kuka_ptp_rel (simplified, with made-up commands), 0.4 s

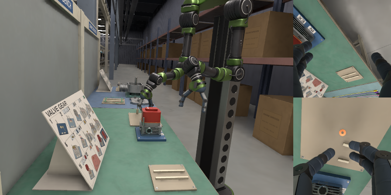R joints -18 -4 88 -14 -46 -157, 477 -107 83, -1 1 -100, -100 -4 1, 26, tips 0 -22 145, 12 21 147, -12 21 147. L joints -3 -12 115 -38 -110 -65, 396 276 201, 21 4 -98, -49 87 -7, 111, tips 0 65 146, 12 -63 147, -12 -63 147. Torso joints 838. Base. Camera 1092 1058 437, -46 -87 -19, -89 46 6

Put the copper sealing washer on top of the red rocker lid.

R: PTP_REL {A1 0.52, A2 -0.25, A3 -0.54, A4 -0.32, A5 0.79, A6 0.17}
R: GRIP(25.9)
L: PTP_REL {A1 -0.05, A2 -0.02, A3 0.04, A4 -0.01, A5 -0.04, A6 0.03}
